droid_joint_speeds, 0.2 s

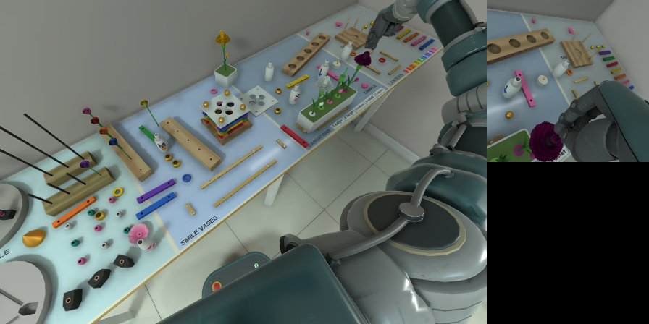R joints 57 77 -41 61 61 -67 23, 517 -690 239, 0 0 -100, 74 -68 0, 0, tips 16 50 120, 24 53 125, 5 46 121, -10 41 58, -21 40 52. Torso joints 715. Base. Head -26 60. Camera 112 -36 619, 45 -21 -87, -43 -90 0

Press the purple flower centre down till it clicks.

[0.02, -0.01, 0.00, -0.01, -0.01, -0.01, -0.01, 0.81, -0.010, -0.100, 0.024, 0.010, 0.061, 0.008, 0.003, 0.055, 0.012, 0.000, 0.000, 0.017, 0.000, -0.002, 0.022, 0.000, 0.000, 0.000, 0.00, 0.00, 0.00]
